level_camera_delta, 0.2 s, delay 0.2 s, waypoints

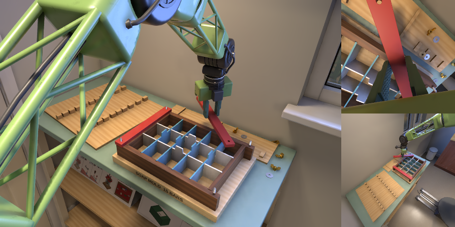R 154 510 767, 6 99 9, 96 -8 25, 30. Base. Camera 632, 1 55 84, 100 -3 0

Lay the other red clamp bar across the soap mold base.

R530490400497551507471 B500500500
